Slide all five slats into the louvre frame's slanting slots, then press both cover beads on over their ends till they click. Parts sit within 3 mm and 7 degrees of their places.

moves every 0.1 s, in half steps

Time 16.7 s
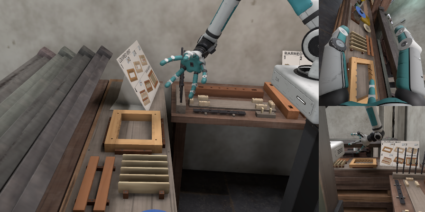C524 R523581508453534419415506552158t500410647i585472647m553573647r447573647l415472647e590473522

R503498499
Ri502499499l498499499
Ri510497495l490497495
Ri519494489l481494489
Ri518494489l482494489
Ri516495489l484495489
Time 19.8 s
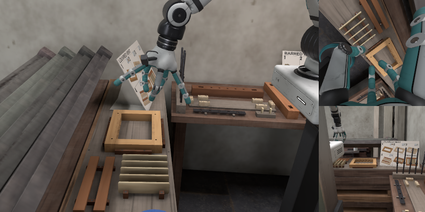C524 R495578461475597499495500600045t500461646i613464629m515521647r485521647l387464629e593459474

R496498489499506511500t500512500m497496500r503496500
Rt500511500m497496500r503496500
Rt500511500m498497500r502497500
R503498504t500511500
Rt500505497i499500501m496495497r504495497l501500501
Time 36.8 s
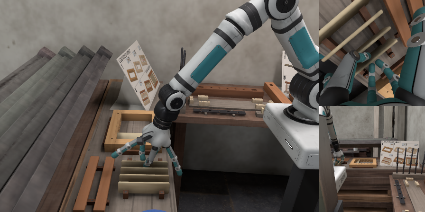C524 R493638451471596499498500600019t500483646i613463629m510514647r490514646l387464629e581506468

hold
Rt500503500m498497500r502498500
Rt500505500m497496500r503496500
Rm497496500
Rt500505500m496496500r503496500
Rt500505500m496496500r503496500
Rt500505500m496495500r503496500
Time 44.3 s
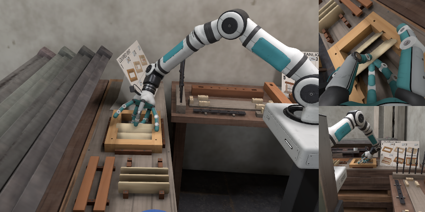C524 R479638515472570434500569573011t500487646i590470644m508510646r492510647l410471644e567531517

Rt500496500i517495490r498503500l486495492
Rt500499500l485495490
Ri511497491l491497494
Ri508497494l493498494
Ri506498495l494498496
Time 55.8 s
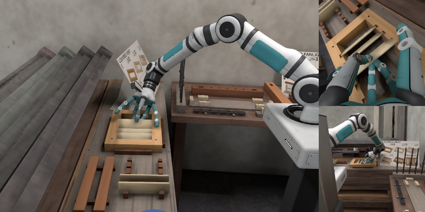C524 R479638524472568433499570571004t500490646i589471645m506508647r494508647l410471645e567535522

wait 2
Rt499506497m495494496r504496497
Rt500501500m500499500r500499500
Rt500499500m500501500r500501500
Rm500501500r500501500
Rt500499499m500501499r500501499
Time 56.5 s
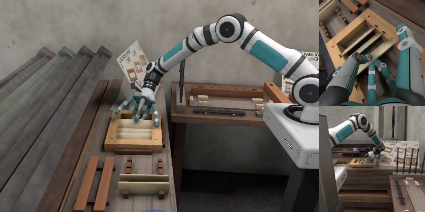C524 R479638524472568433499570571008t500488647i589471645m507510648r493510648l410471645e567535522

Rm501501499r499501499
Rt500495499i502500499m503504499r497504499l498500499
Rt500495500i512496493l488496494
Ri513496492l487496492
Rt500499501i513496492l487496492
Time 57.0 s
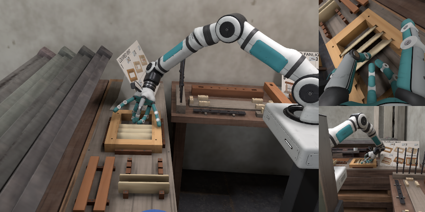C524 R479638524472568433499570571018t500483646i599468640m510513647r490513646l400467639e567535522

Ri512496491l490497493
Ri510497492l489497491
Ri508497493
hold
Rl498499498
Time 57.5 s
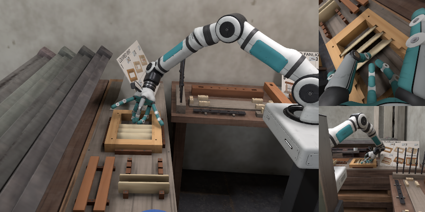C524 R479638524472568433499570571018t500483647i611464630m510514647r490514647l392465633e567535522

R501488503i502500499
R501472507i501500499
R502456496504500500500l496499496
R504444469511500501500
R508448437518500500500
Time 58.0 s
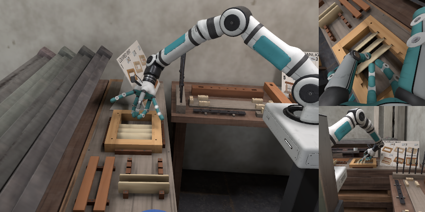C524 R479630522471571435499567574018t500483647i612464629m510514647r490514647l392465633e570529519

R516464412522498500500l495498496
R522480400525498499500
R525490394525500499500l496498496
R525494394525500499500
R525496394525498499500
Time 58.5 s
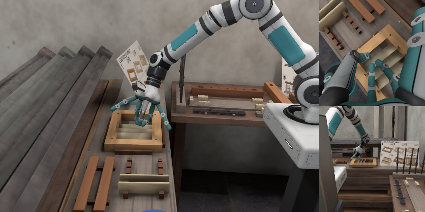C524 R485625494472585454499547588018t500483647i613464629m510514647r490514647l388463629e578510500

R525498394525498499500
R526498392525498499500
R526496392525500499500
R525496394525500499500
R526496397524498501500
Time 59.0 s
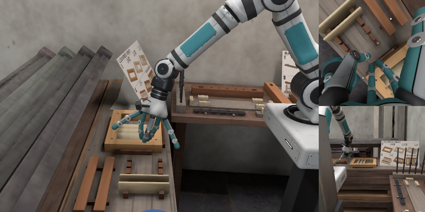C524 R490625468473593473499528596018t500483647i613464629m510514647r490514647l388463629e585502482

R526498397524498501500
R525498399524500501500
R522498400522500500500
R519504411521500499500
R513518424516500499500
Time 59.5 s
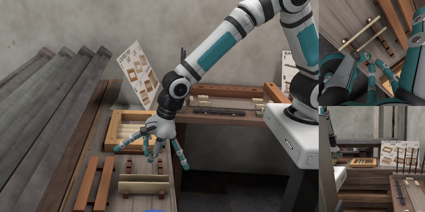C524 R497627440474596495497504600018t500483647i613464629m510514647r490514647l388463629e589501467

R506524443512500499500
R502522465
R499514484502500501500
hold
hold
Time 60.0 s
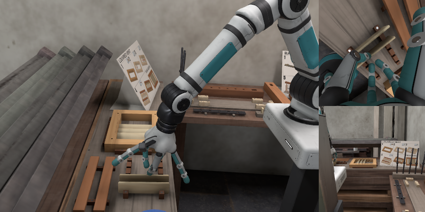C524 R496631433474597499497500600018t500483647i613464629m510514647r490514647l388463629e585504461

R504498502
hold
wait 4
R502498505
hold
hold
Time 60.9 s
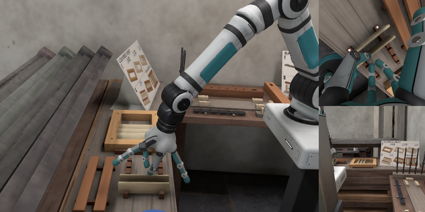C524 R497631433474597499497500600018t500483647i613464629m510514647r490514647l388463629e586504462

hold
R499512502
R495528502
R493534501
R495526502
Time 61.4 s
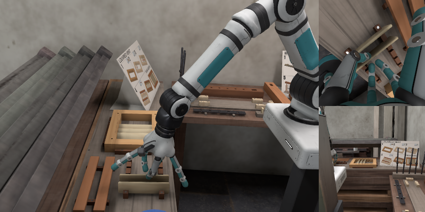C524 R495636433474597499497500600018t500483647i613464629m510514647r490514647l388463629e582507460

R499512502
hold
R502498501
hold
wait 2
Rt500504500m498497500r502497500
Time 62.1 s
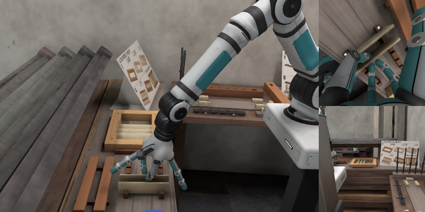C524 R495638433474597499497500600018t500483647i613464629m510514647r490514647l388463629e581508460

Rt500505500m497496500r503496500
Rt500505500m497496500r503496500
Rt500505500m497496500r503496500
Rt500505500m497495500r503496500
Rt500501500m496495500r504496500
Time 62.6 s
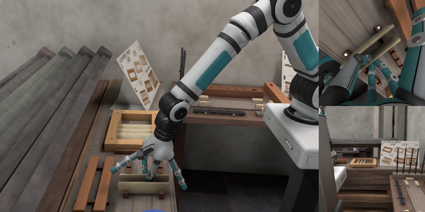C524 R495638433474596499497500600007t500489648i613464629m507509648r493510648l388463629e581508460

Rt500504498m498497498r502497498
Rt500509494i498501502m495494494r505494495l503501503
Rt500514491i496501504m493491492r507491492l506502505
Rt500515491i494502505m492490492
R501488503t500513492i494502505r507490493l506502505
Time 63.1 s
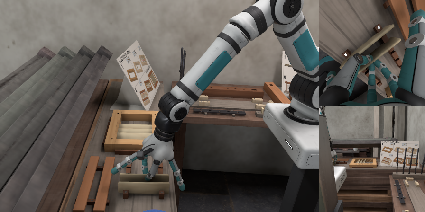C524 R495638433474597499497500600005t500491646i608465633m506509647r494509647l393465634e581508460

R501470503i494502505l506502505
R501450507498500499500i494502505l506502505
R500432513494500499500i494502504l506502504
R496438540489500499500i494502504l506502504
R492466581486500497500i494502504
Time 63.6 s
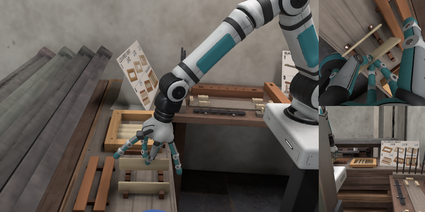C524 R494625439474596494497506600005t500491646i600468639m506509647r494509647l401468640e587502465

R487490609484500497500i493502504l505502503
R483498616483500498500
R484500615483500498500i493502504l504501502
R487500614483500498500i494502503m493489492l503501502
R486500615483500498500
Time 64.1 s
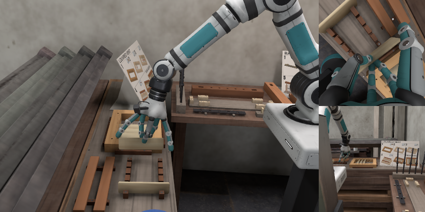C524 R490625466476595480498520598005t500491646i592470644m506509647r493509647l406469643e585502479

R486500615483500498500l503501501
R486500615483498498500r506491494l501500500
R486500615483498498500
R486500615483500498500l502501501
R487500614483500498500
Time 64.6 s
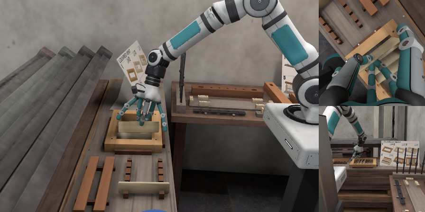C524 R486625499478590463497537593005t500491646i589471645m506509647r493509647l409470644e579508496

R487500614482500500500
R487500614482500500500
R487502614483500498500
R485502613483500498500
R486506600485500499500
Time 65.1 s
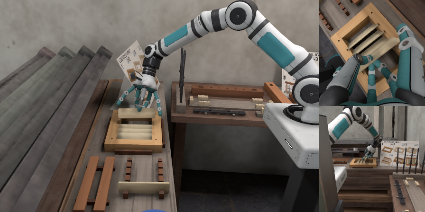C524 R482625529479583448498552585005t500491646i589471645m506509647r493509647l410471645e572522514

R493512579487500498500
R497516552489500499500
R498518530
R500514513497500501500
hold
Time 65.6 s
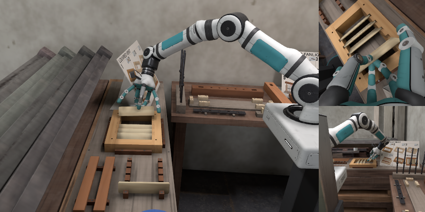C524 R481630540480579442498558581005t500491646i589471645m506509647r493509647l410471645e569535524

hold
hold
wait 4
R502496496
hold
hold
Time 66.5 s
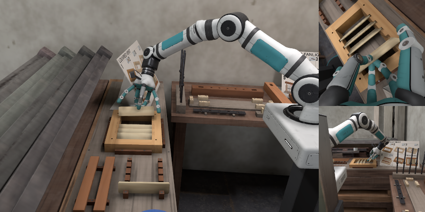C524 R480629539480579443498558581005t500491646i589471645m506509647r493509647l410471645e569534524

R501498498498500499500
hold
Rm492489492r505491494
hold
hold
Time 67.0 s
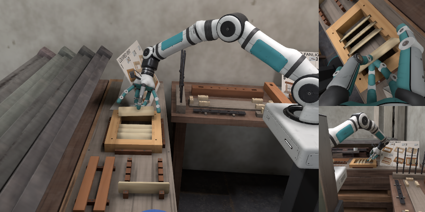C524 R480629539480579442498559581005t500491646i589471645m506509647r493508647l410471645e569535524

hold
R504504493504500502500
R503508488505498503500
R503508486
R502508487
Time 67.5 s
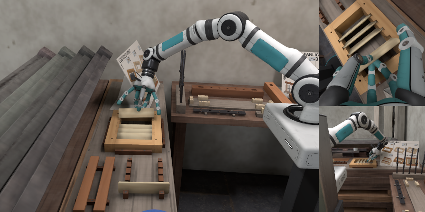C524 R481631538480580444497557582005t500491646i589471645m506509647r493508647l410471645e569534523

R501506489
R500506491
R502506492501502503500
R504508493500504504500
R505508494500504504500
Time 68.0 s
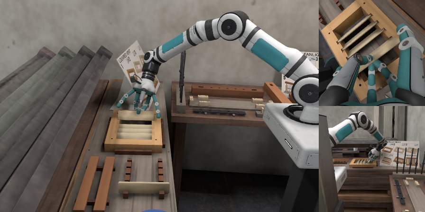C524 R480633535478580444497557582005t500491646i589471645m506509647r493508647l410471645e569533522

R505512494500504504500
R504512491
R503512490
R502508492502500501500
hold
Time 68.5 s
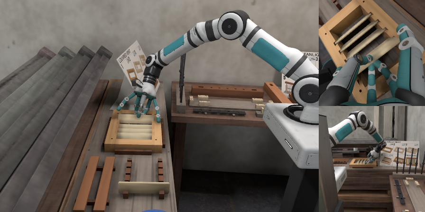C524 R481637533476579444497557582005t500491646i589471645m505509647r493509647l410471645e569532521

hold
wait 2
Rt500506497m496494496r503496498
Rt500501500m500499500r500499500
Rt500499500m500501500r500501500
Rm500500499r500500499
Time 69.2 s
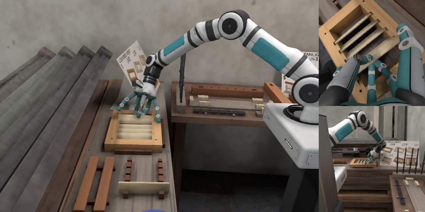C524 R481637533475580445497556582007t500490647i589471645m506510647r492509647l410471645e569532521

Rt500499499m500500499r500501499
Rm501501499r499501499
Rt500495500i502500499m503504500r497504500l498500499
Rt500494500i512496494r498503500l491498496
Ri513496492m503503500l482495489
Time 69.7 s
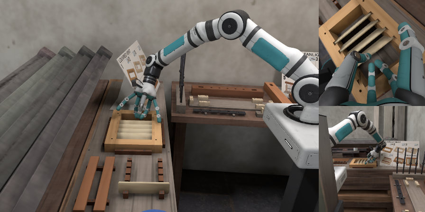C524 R481637533475580445497556583017t500484647i595469642m509514647r490513647l405469643e569532521

Rt500498500i515495490m502501500l485495490
Ri511496491m501500500
Ri510497493
Ri507498495l490497491
Ri505498496
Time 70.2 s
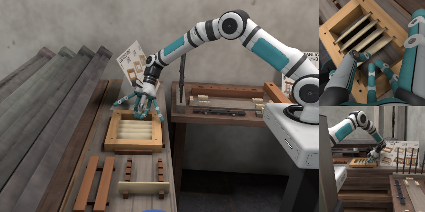C524 R481637533475580445497556583019t500483647i611464631m510514647r490513647l393465635e569532521

Ri502499498l492497493
R502488501
R501470507l497499497
R502454492504500502500l499500499
R507446459511500501500
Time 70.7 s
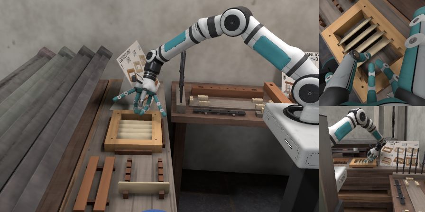C524 R481630532475581446497555584019t500483647i613463629m510514647r490513647l388464630e570529520

R513454424515500501500l499499498
R522472401517500502500
R526488392517500502500l497499497
R530494390517500502500l498500498
R531498391515500501500
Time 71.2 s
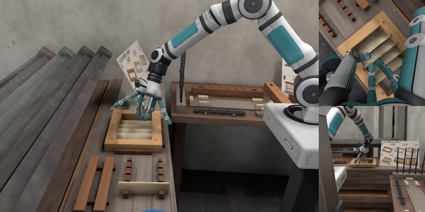C524 R486626509474587458497542591018t500483647i613463629m510514647r490513647l390464632e578511503

R531498391515502501500l496499496
R531498391517500502500l498499498
R531496391517500502500
R531496391514500503500l498499498
R531498391514500503500l496499496
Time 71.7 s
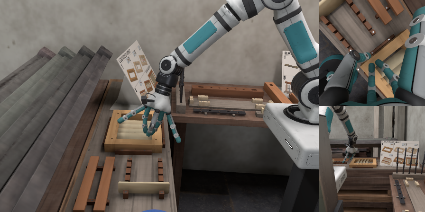C524 R494626477472592473497527596018t500483647i613463629m510514647r490513647l391464632e587501486

R531498391515500501500
R529498392517500502500
R530498392517500502500
R532498393515502501500
R529496396514502503500
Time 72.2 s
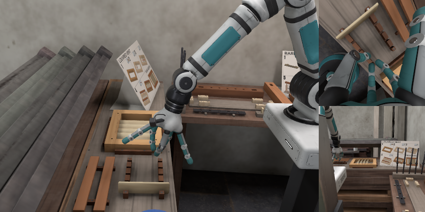C524 R502626448470595489497511599018t500483647i613463629m510514647r490513647l390465632e594498472

R528498398514500503500
R525506403513500502500
R518516418511502501500
R508522437507502499500
R503524462504500500500
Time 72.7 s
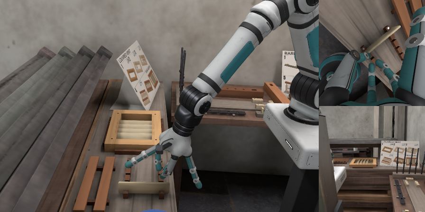C524 R506630426470595499498500600018t500483647i613463629m510514647r490513647l390465632e593500460

R501516480
hold
hold
hold
hold
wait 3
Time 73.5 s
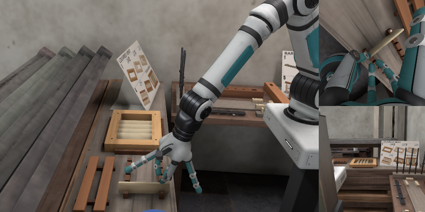C524 R506631424469595499497500600018t500483647i613463629m510514647r490513647l390465632e591501458

R502498505
hold
hold
hold
R496514500
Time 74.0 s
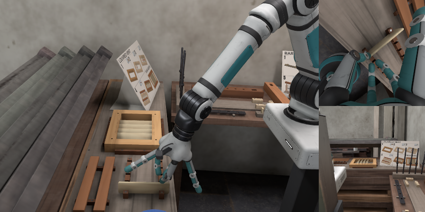C524 R506631424469595499497500600018t500483647i613463629m510514647r490513647l390465632e591501459

R491528500
R490532502
R492524503
R496512503
hold
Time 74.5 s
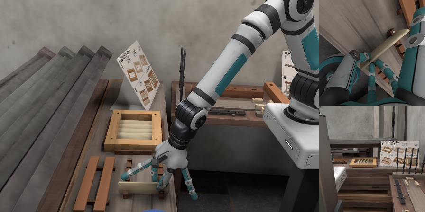C524 R504638424469595499497500600018t500483647i613463629m510514647r490513647l390465632e586505457

R504498502
hold
R502498501
hold
Rt500503500m498497500r503497500l497499497
Rt500505500m497496500r504496500
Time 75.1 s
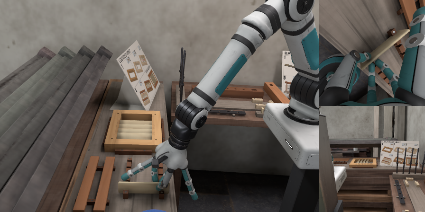C524 R504638424469595499497500600016t500484647i613463629m509513647r491512647l390465632e586505457

Rt500505500m497496500
Rt500505500m497495500r504495500
Rt500505500m497495500r503495500
Rm496495499r504495500
Rt500502499m498497499r502497498
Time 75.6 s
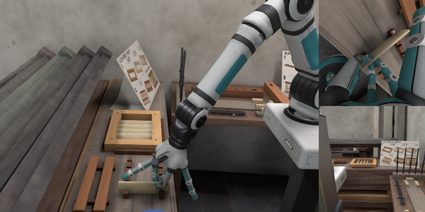C524 R504638424469595499497500600006t500489648i613463629m507509648r494508649l390464632e587505457

Rt500507496i498501502m496495496r505494495l498499498
Rt500512492i495502505m493491493r507491492l501500501
Rt500514490i494502505m491490491r509489491l505501504
R502488501t500514491i494502505m492490492l506502505
R502472501i494502505l507502505
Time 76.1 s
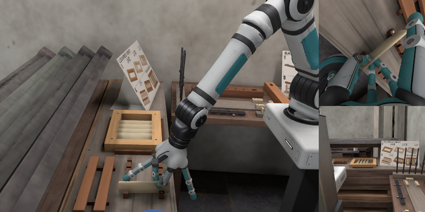C524 R504638424469595499497500600004t500490646i607465634m506508647r494508647l394465635e587505457

R502452505i494502505l506502505
R499436511496502500500i494502505l506502504
R498440535492500498500i495502504m492490493l506502504
R493464573489500499500i497501502l504501502
R488486601487500498500l504501502
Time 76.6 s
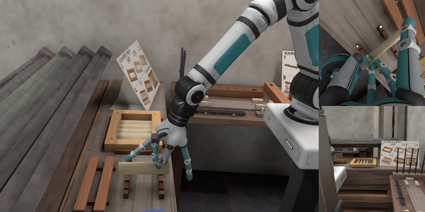C524 R503625435470595493498506600004t500490646i599468641m507508647r494508647l403468642e594499464

R487494609487500500500l503501502
R488496610487500500500l504502502
R488498610487500498500
R488498610487500498500
R488500610489500499500l503501501
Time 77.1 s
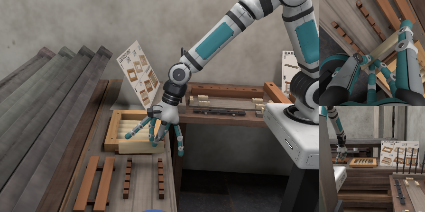C524 R499625463471594481498519598004t500490646i597469642m507508647r494508647l408470644e593497477

R488500610488500501500
R488500610487498498500
R487498612487498498500
R488498610489500499500
R488498610488500501500
